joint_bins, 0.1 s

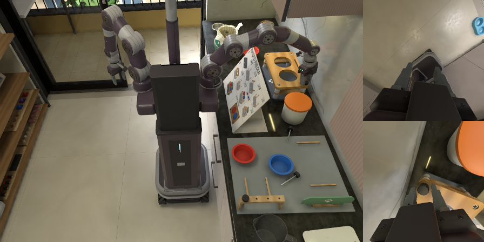R joints 89 41 16 62 -2 53 62, 67 -731 133, -2 -14 -99, -51 86 -11, 40. L joints 44 6 37 123 0 15 -5, 240 364 53, 0 0 -100, 64 -77 0, 56. Torso joints 703. Base. Camera -1129 -33 1260, 64 1 -77, -3 -100 -4

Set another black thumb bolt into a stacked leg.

125 118 132 138 128 123 128 75 128 128 128 128 128 128 128 153 128 128 128 128
